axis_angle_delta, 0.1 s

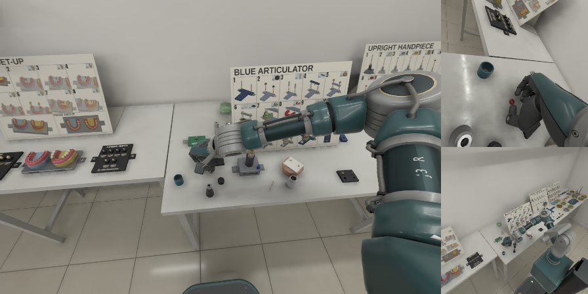R 493 18 3, 0 0 -100, 70 71 0, 12, tips 17 28 106, 17 66 108, 6 44 74, -9 41 65, -21 39 59. Base. Head -6 49. Camera 131 -10 521, 65 -6 -75, -10 -100 0

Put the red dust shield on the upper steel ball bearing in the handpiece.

position: 0.0 0.0 -0.6; gripper: 1.2; thumb: 0.0 0.0 0.0; index: 0.0 0.0 -0.1; middle: 0.0 0.0 0.0; ring: 0.0 0.0 0.0; little: 0.0 0.0 0.0
base: 0.0 0.0 0.0
